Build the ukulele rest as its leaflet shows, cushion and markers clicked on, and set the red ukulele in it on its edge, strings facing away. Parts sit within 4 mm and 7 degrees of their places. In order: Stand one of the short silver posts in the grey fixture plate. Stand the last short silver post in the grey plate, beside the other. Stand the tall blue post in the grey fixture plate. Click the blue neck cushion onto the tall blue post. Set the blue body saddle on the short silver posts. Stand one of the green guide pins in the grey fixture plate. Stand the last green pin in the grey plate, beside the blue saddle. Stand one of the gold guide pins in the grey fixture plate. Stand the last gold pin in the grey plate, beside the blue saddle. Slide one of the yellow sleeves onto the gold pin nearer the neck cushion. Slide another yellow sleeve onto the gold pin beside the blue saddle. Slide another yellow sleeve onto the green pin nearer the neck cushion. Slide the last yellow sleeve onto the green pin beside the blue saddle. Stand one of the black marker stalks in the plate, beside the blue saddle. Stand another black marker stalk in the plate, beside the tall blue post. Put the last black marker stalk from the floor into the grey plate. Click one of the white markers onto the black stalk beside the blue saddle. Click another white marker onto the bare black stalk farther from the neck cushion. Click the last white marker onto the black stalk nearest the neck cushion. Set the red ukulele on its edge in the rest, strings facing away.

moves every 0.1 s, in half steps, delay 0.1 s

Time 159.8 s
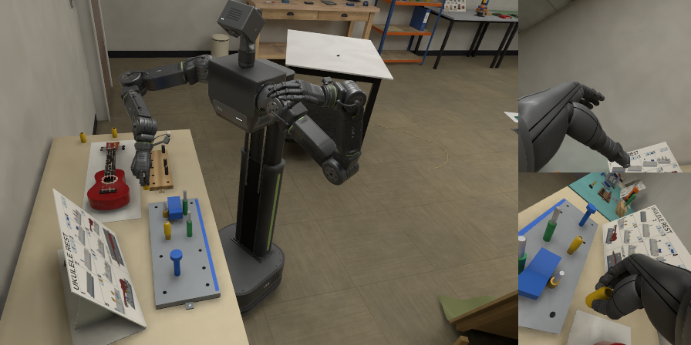C536 R418713519499600501504501400013t512524604i519548605m504551605r491535547l482535543e385658611 L523602479415553503549575545081t513510603i518411604m503410605r489410602l476412586e585668502

R580516472498484498500
R553522483500488500500
R528524492
R511518498
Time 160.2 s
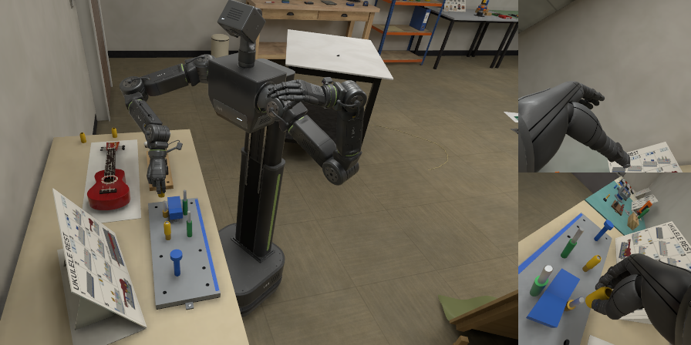C536 R431716514500600501513501401014t512524604i519548605m504551605r491535547l482535543e388660601 L523602479415553503549575545081t513510603i518411604m503410605r489410602l476412586e585668502

Rt501520493m501491497r500501500
hold
hold
hold
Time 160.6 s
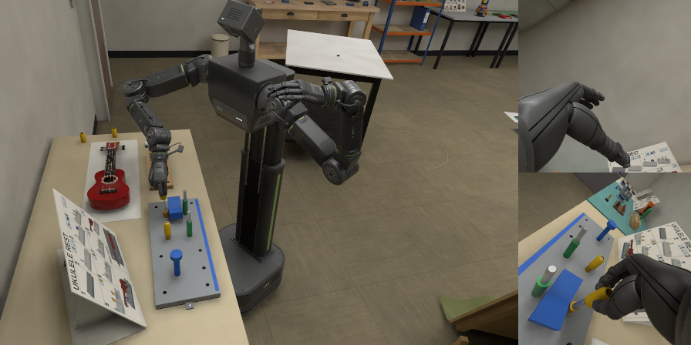C536 R432718514500600501514501401014t511524604i519548605m506552605r492536547l482535543e389662600 L523602479415553503549575545081t513510603i518411604m503410605r489410602l476412586e585668502

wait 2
R499498504
hold
R499498504
hold
